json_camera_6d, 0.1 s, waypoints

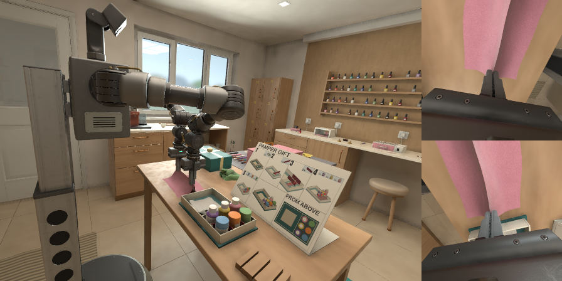R -91 202 914, -7 97 22, 85 -5 52, 2. L -182 158 1062, -7 97 22, -85 5 -52, 2. Base. Camera 466, 8 -97 -22
{"right": {"position": [-0.091, 0.202, 0.914], "rotation": [-0.520, -0.228, 0.823, 0.851, -0.054, 0.523], "gripper": 0.002}, "left": {"position": [-0.182, 0.158, 1.062], "rotation": [0.520, 0.222, -0.825, -0.852, 0.055, -0.521], "gripper": 0.002}, "base": [0.000, 0.000, 0.000]}

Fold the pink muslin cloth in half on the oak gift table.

{"right": {"position": [-0.083, 0.169, 0.910], "rotation": [-0.526, -0.228, 0.819, 0.847, -0.053, 0.529], "gripper": 0.000}, "left": {"position": [-0.175, 0.126, 1.058], "rotation": [0.519, 0.226, -0.824, -0.851, 0.050, -0.523], "gripper": 0.000}, "base": [0.000, 0.000, -0.001]}
